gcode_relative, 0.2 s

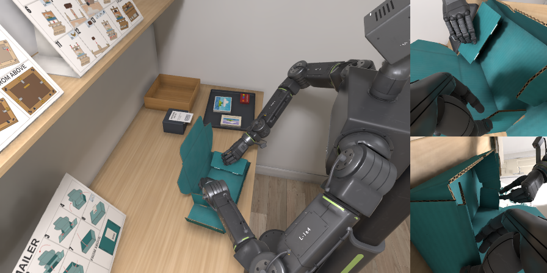R 454 -95 869, 65 6 -76, 0 100 7, 33, tips 14 16 105, 15 67 106, 3 56 104, -11 52 102, -23 55 92. L 470 130 888, 36 7 -93, -22 98 -1, 4, tips 14 -30 104, 13 -54 105, 6 -37 54, -9 -35 48, -18 -34 44. Base. Camera 252 688 1763, 27 -68 -69, -93 -38 1

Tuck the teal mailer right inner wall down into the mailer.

T1 G91 G1 X0.0 Y0.0 Z0.0 A0.0 B0.0 C0.0 S17.7
T1 M100 (thumb) 0.0 -1.1 0.1
T1 M100 (index) 0.0 1.0 0.0
T2 G91 G1 X-7.2 Y1.2 Z13.8 A-1.2 B1.4 C6.3 S27.6
T2 M100 (thumb) -1.3 7.4 1.1
T2 M100 (index) -0.1 -6.5 0.5
T2 M100 (middle) 0.0 0.6 4.7
T2 M100 (ring) 0.1 0.6 3.3
T2 M100 (little) 0.0 1.2 2.4
